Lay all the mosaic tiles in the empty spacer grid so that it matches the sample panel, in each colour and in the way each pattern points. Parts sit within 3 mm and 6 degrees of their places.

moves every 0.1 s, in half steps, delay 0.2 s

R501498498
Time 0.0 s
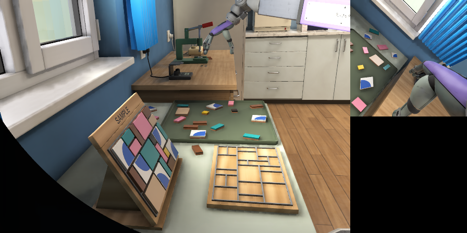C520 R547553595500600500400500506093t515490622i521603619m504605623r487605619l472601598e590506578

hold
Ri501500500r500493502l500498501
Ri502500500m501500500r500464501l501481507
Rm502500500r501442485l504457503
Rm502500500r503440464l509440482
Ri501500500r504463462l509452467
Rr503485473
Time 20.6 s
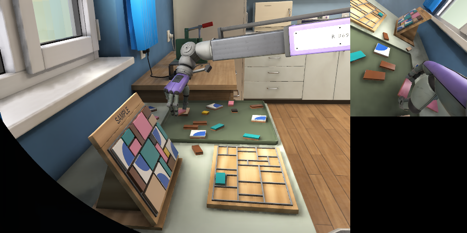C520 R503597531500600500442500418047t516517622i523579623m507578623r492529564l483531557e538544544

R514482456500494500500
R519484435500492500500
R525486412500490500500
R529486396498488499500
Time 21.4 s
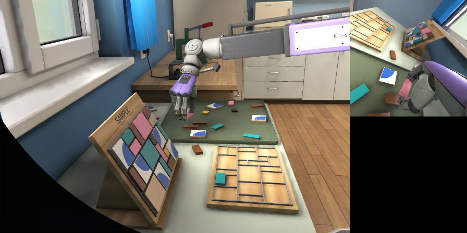C520 R511593503500600500453500412047t516517622i523579623m507578623r492529564l483531557e543539523

R534498375498484499500
R535498376498486499500
R535500376497486500500
R533502376497484500500
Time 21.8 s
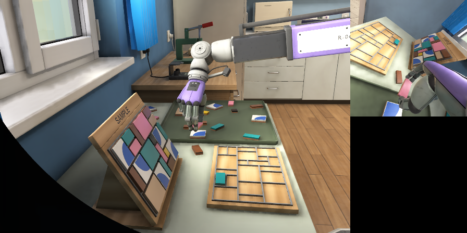C520 R518592477500600501463501407047t516517622i523579623m507578623r492529564l483531557e548539501

R533502376498484499500
R533504376498486499500
R533506376497486500500
R533508379497486500500
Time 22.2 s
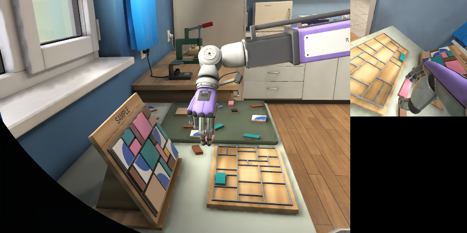C520 R525593451501600501473501404047t516517622i523579623m507578623r492529564l483531557e553539480

R530510387500486500500
R527512399500488500500t499511498i500497500m499491498
R521514422497490500500
R517516441497492500500
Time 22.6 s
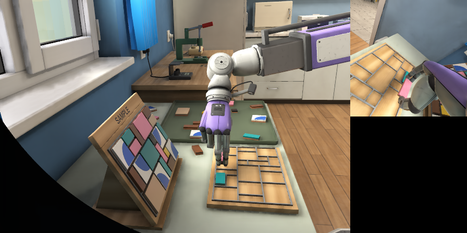C520 R531595429500600501481501402047t516517622i523579623m507578623r492529564l483531557e557540459

R510514468
R506510485
R502506497
hold
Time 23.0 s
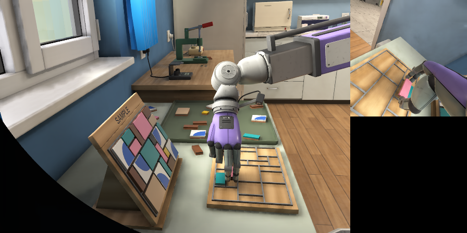C520 R535599416500600501487501401047t515517622i524579623m506578623r492529564l483531557e559543449

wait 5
R500498503
hold
hold
hold
R500496503
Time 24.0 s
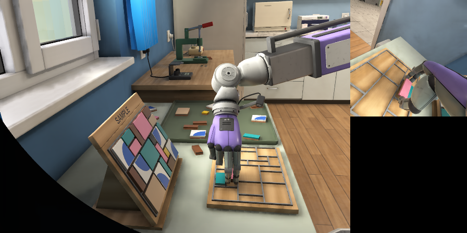C520 R535599415500600501487501401047t515517622i524579623m506578623r492529564l483531557e559544448

hold
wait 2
R503504502496500512500
R504510501493500520500
R506512502494500515500
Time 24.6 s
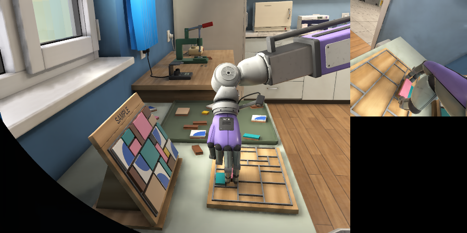C520 R534599415500600501487501401047t515517622i524579623m506578623r492529564l483531557e559544448

R502508501
R503502502
R505500503501500498500
R502500504502500490500
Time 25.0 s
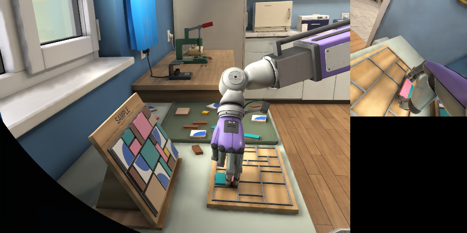C520 R535602415491600497487496401047t515517622i524579623m506578623r492529564l483531557e563547450

R496500502504500481500
R496500499504500483500
Rt500508499m500493499r500500499l500500501
Rt500503500i500499500m500498500l500500501
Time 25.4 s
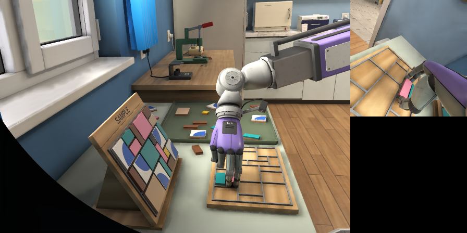C520 R535602416498600499487499401047t515517622i524579623m506578623r492529564l483531557e560547449

Rt500499500i500501500m500501500r499500500l501500500
Rr499500500l501500500
Ri500502500m500501500r500500499
Rt500499500m500501500r500500499
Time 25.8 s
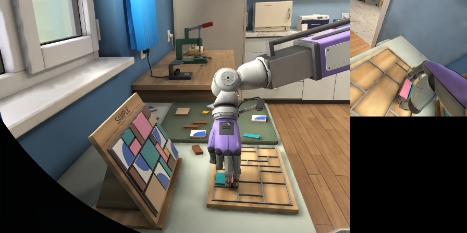C520 R535602415501600500487500401048t515516622i524580623m506579623r492529564l483531557e558547449

Rt500498500i500503500m500503500
Ri500502500
Rm500503500r500500503l500500503
Rt500499500m500501500r500499505l500500508
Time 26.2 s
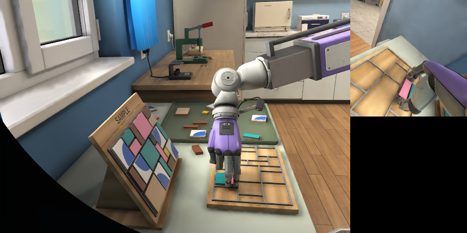C520 R535602415501600500487500401052t515514622i524582623m506581623r492529564l483531556e558547448

Rr499502509l500500506
Rt500499500l500501509
Rr500501504
Rr500501503l500501505
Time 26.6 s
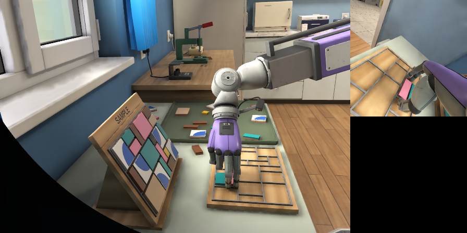C520 R535602415501600500487500401055t515513622i524583623m506583623r492528569l482530561e558547448

Rr500501503
R500496503l500501502
R500484503l500501502
R499470504500504500500l500501502
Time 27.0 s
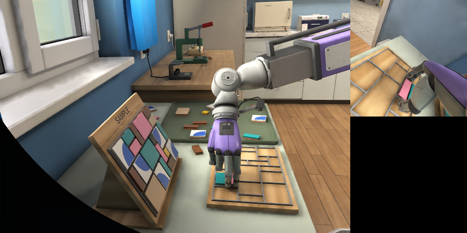C520 R535602415501600500487500401055t515512622i524583623m506583623r491531577l482531568e558547448

R493464527500516500500
R485466553500532500500t500498500i500502500m500502500
R478474577500548500500t500497500i500503500m500503500
R472482593500562500500
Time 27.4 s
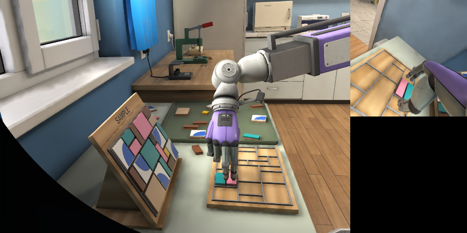C520 R533597419501600500479500402055t515512622i524583623m506583623r491531578l482532570e559543450

R466488601500568503500i500501500
R460492606500572503500
R454496604502574501500
R451498602502574501500
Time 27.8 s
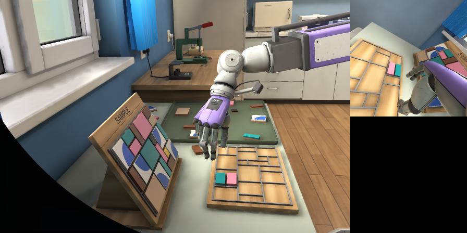C520 R527593438501600499439500420061t515510622i524586623m506586623r491531578l482532570e564539463

R445500600502574501500
R439500601502574501500
R430502600502574501500
R427504598504574501500
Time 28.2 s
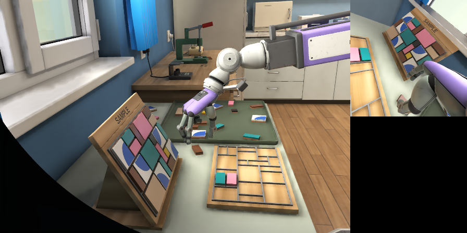C520 R516593459501600499407500462061t515510622i524586623m506586623r491531578l482532570e565539472

R420504598504574501500
R413504600503576502500
R407506601503576502500
R406508603504574501500
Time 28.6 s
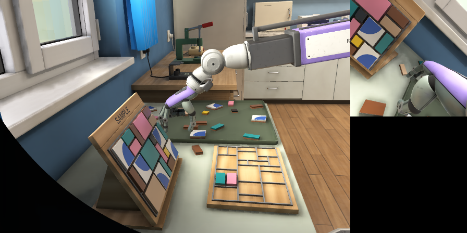C520 R500594479501600499401501514061t515510622i524586623m506586623r491531578l482532570e554540478

R412510595504568501500
R422512584503560502500
R439514567503548502500
R455516551503536500500
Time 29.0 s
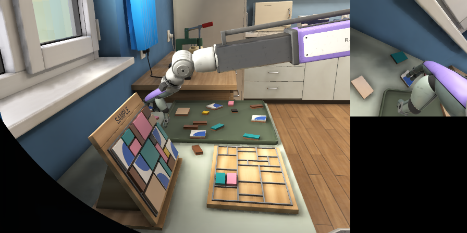C520 R483596497501600499417501556061t515510622i524586623m506586623r491531578l482532570e533542483

R473516532503524500500
R487512515502512501500
R497504505
hold
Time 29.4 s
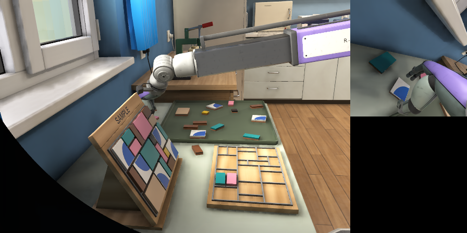C520 R472600508500600500436501577061t515510622i524586623m506586623r491531578l482532570e518545487

hold
hold
R502498501
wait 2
R500516500
R500530500
R500530500
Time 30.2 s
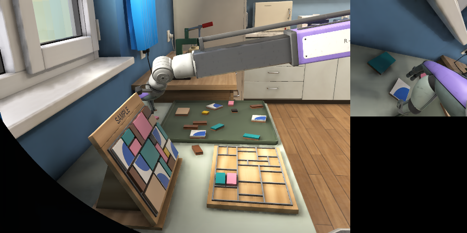C520 R472600508500600500437500578061t515510622i524586623m506586623r491531578l482532570e517546487

R502520501
hold
hold
hold
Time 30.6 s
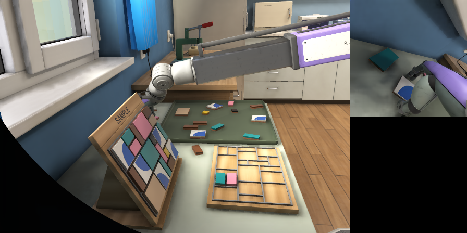C520 R471606508500600500437500578061t515510622i524586623m506586623r491531578l482532570e517551487

Rt500503500i500497500m500496500
Rt500507500i500493500m500493500
Rt500510500i500490500m500490500
Rt500509500i500496500m500495500
Rt500504500i500496500m500495500
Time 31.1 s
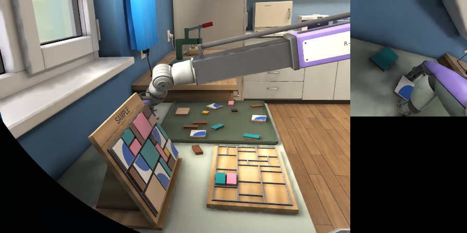C520 R471606508500600500437500578053t515513622i524581623m506581623r491531578l482532570e517551487

Rt500500499i500499500m500498500
Rt501505499i500496500m500495499r500499497l501500498
Rt501510498i499495499m500494498r500499496l502499496
Rr500499496
Rt501513498i499493499m500492498r500499496l502499496
R502496501r500499496l501499496
Rt500512498r500499496l501499496
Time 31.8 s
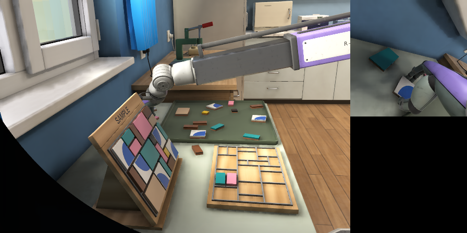C520 R471606508500600500437500578047t515515622i523577623m506577623r492531575l483531567e517552487

R502494501i500493500r500499496l501500496
R502490501m500493499r500499496l501500497
R502484501r500499496l501500497
R502476501r500499496l500500498
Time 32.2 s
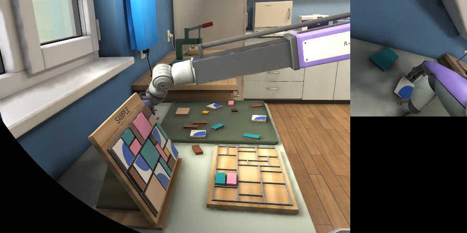C520 R471606508500600500437500578046t515515622i523577623m506577623r492529571l483530562e517551487

R503470500
R503468500t501512498r500500496l500501499
R502474501
hold
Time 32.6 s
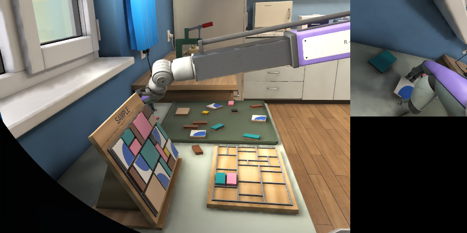C520 R471603508500600500437500577046t515515622i524577623m506577623r492528567l483530558e517548487

R500494500
hold
hold
hold
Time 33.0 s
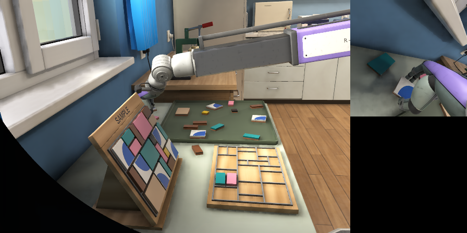C520 R471599508500600500437500578046t515515622i524577623m506577623r492528565l483531557e517545487

R509490494
R520484485500498500500
R536480466500494500500
R552482451500490500500
R566484434500486500500
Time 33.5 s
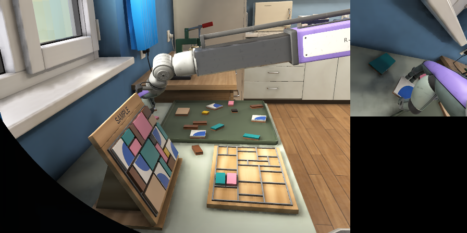C520 R473598507500600500436500577046t515515622i524577623m506577623r492528565l483531557e518544485

R577486422498482499500
R583488412498480499500
R586490404498480499500
R585492399498480499500
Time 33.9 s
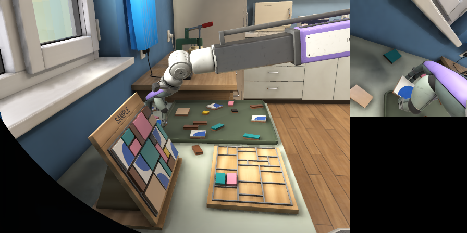C520 R486595494500600500429500571046t515515622i524577623m506577623r492528565l483531557e533541476

R583492395498478499500
R576494392498478499500
R568496389498476499500
R558498385498476499500
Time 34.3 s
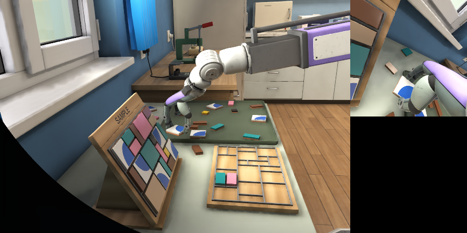C520 R503593473500600500420500560046t515515622i524576623m506577623r492528565l483531557e553539462

R555498380498476499500
R547500377498476499500
R539504374498474499500
R532506374498474499500
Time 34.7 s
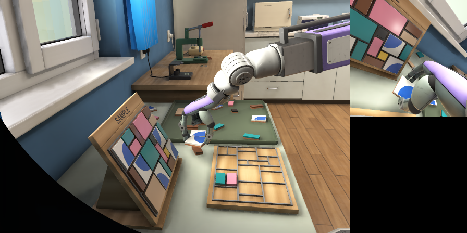C520 R515593452500600500412500547046t515515622i524576623m506577623r492528565l483531557e567539446

R528508376497476498500
R525510381497478498500
R522514396497480500500
R518516418497484500500
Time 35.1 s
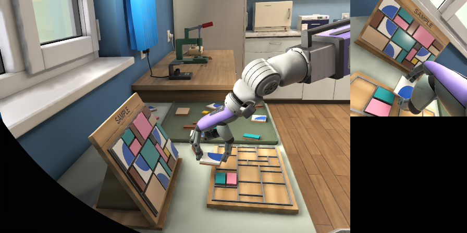C520 R524594423500600500404500529046t515515622i524576623m506577623r492528565l483531557e574540429

R516516438498488499500
R509514462498492499500
R505512482
hold
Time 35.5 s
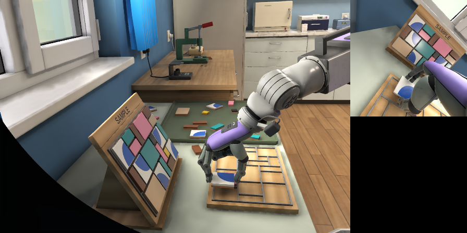C520 R528597405500600500402500517046t515515622i524576623m506577623r492528565l483531557e577543417

hold
hold
hold
hold
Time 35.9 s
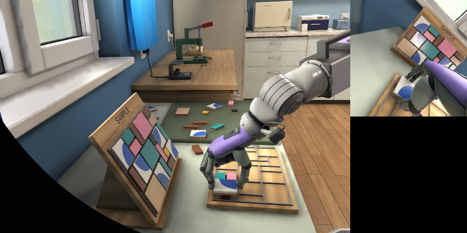C520 R529599402500600499401501516046t515515622i524576623m506577623r492528565l483531557e578544415

R500504503505500503500
R499510502508500506500
R500512500507500505500
R502508501
R503502500
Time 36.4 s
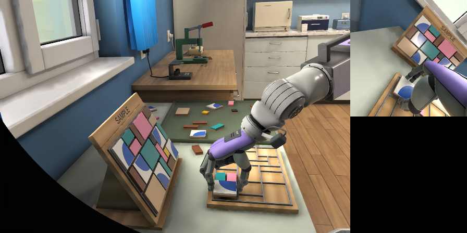C520 R528601403498600503401498516046t515515622i524576623m506577623r492528565l483531557e578546414

R504500498
R503502500495500497500
R500502503490500493500
R499502504491500496500
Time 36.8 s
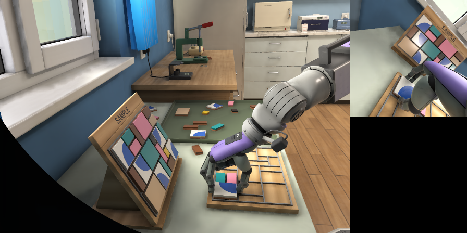C520 R529602402498600503401498516046t515515622i524577623m506577623r492528565l483531557e579547413

Rt502509499i499495500m500494499
R500500503t501503500i500498500m500498500r500500499
Rt500499500i500501500m500501500r500500499
Rr499500500
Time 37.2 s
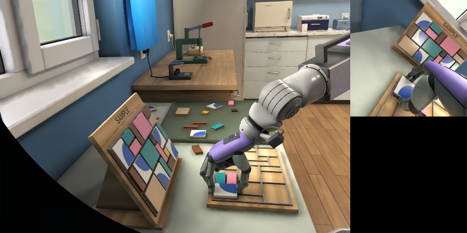C520 R529602402501600498401501516046t515515622i524577623m506577623r492528565l483531557e577546415

Rt500499500i500501500m500501500r499500500
Rt500498500r500500499
Rt500496500i500503500m500503500r501500500
Rt500494500i500504500m500504499
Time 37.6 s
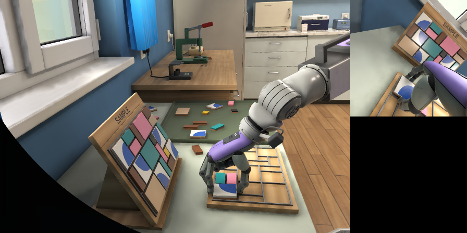C520 R529602402501600498401501516049t515514622i524579623m506579624r492528565l483531557e577546415

Rt500494500i500503500
Rt500495500m500501500
hold
hold
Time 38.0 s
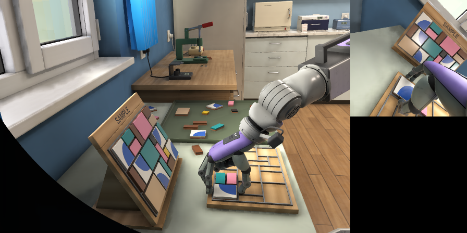C520 R529602402501600498401501516057t515510621i524582623m506583623r493528566l483531557e577546415

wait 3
Rt500500501
hold
hold
R500488503
R501474506
R499462526500498500500t500502500i500501500m500501500r499500503l500500502
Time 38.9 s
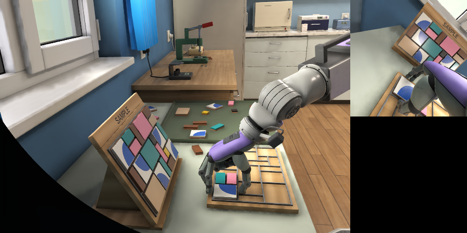C520 R529602402501600498401501516058t515509622i524582623m507582623r493528566l483531557e577546415

R496458551t500503500m500497500r499503512l499501514
R496464580500496500500t500507500i500498500m500494500
R494470603t500509500i500494500
R495478616502496501500t500511500i500491500m500494500
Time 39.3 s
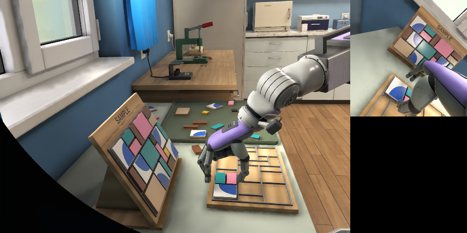C520 R528596407501600498401501515057t515510622i524583623m507582623r492529570l483531561e577541420

R495482619502496501500t500509500i500492500m500494500l500501501
R495486619502496501500t500499499i500502499m500495499
R496490617500496500500t501503498i499501499m500494498r500499497l501500498
R496492617502496501500t500495500i500497500m500499500r499500500l500500501
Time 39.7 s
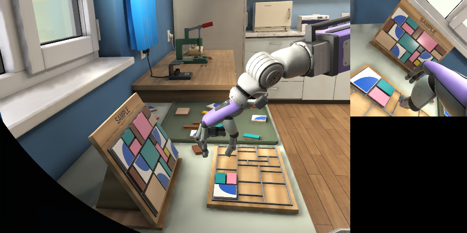C520 R527591430501600499401501512038t515521622i524575623m506574623r492531578l482532570e578537439

R499492614502496501500t500499500l500500501
R501494610t500502501r500500501
R503496612502498501500t500505500i499500500m500499500r500500499
R501498610502496501500t501510499i499498500m500496499r500499497l501500498
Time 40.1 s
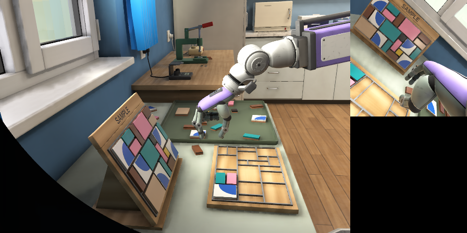C520 R525589454501600499400501508037t515519622i524573623m506571623r491531578l482532570e578535459

R503500612t500501500i500499500m500501500r500500499l501500500
R504502610501496498500m500502500
R504502610r500500501
R504504603502498501500i500501500
